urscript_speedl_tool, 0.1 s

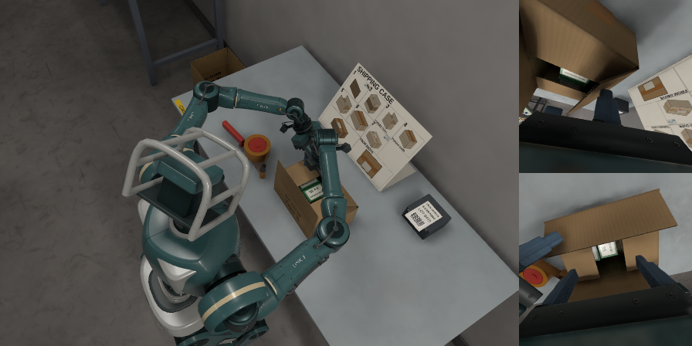R 224 1228 759, 0 100 0, 48 0 -88, 104. L 239 1267 863, 44 82 -37, 65 -1 76, 0. Base. Camera 1443, 2 85 53, 100 -2 0

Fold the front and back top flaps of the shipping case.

speedl(in_tool([-0.160, -0.001, -0.079, 0.00, 0.00, 0.00]), a=5) # right
rq_move(13) # right
speedl(in_tool([0.000, 0.000, 0.000, 0.00, 0.00, 0.00]), a=5) # left
rq_move(254) # left
set_base([0.000, 0.000, 0.00])
